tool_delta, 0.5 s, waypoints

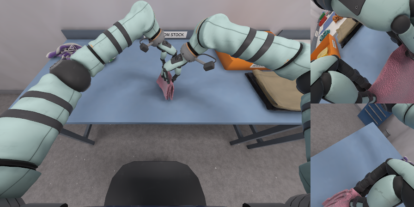R 60 322 310, 0 100 0, -100 0 0, 4, tips 11 26 104, 18 42 106, 5 44 105. L 58 322 404, 0 100 0, -100 0 -1, 4, tips 14 -27 105, 18 -44 106, 5 -43 105. Base. Head 0 46. Camera 1274, 0 85 52, 100 0 0

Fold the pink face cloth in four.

R502500499500501500496t508540478i497474484m499486492 L502500499500500500496t504458476i497528484m499511493 B429488503
